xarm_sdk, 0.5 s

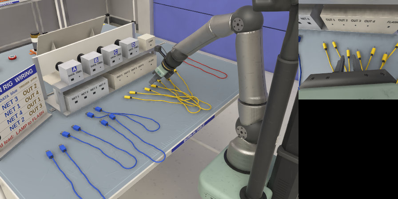R 564 -37 68, 60 12 -79, 19 -98 0, 23. Base. Camera -270 861 752, 58 -60 -54, -73 -68 -2
arm.set_servo_cartesian([564.2, -36.8, 68.1, -179.8, -38.0, 10.6])
arm.set_gripper_position(177)
base.move(0.0, 0.0, 0.0)

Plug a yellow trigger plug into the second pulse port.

arm.set_servo_cartesian([587.5, -30.7, 27.4, -179.9, -38.1, 11.6])
